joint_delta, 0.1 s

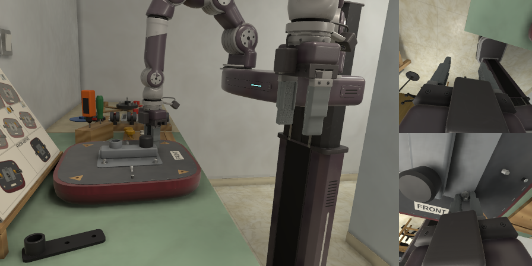R joints -2 40 37 98 -2 5 -17, 384 -175 878, 0 0 -100, 37 -93 0, 23. L joints 43 10 28 111 0 31 -51, 298 407 1069, 0 0 -100, -14 -99 0, 68. Torso joints 822. Base. Camera 641 777 1156, -40 -89 -23, -91 40 4

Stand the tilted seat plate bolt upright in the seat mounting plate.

R500500499499498502502497 B500500500
